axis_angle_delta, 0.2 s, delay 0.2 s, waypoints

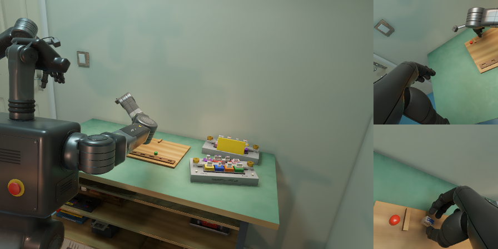R 732 -139 55, 0 0 -100, 85 -52 0, 22, tips 15 28 124, 24 65 126, 6 65 125, -10 40 66, -21 39 59. L 386 125 361, 0 0 -100, -100 0 0, 96, tips 15 12 123, 21 -106 124, 4 -106 125, -13 -107 122, -28 -104 102. Base. Camera -558 -544 598, 93 10 -34, 14 -99 9

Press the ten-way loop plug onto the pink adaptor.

right position: 0.3 -0.4 -1.6; gripper: 1.7; thumb: 0.0 0.3 0.0; index: 0.0 -0.5 0.0; middle: 0.0 -0.4 0.0; ring: 0.0 0.1 0.0; little: -0.1 0.0 0.0
left position: 0.0 0.0 0.0; rotation: -0.50 -0.73 0.47 0.2
base: 0.0 0.0 0.0
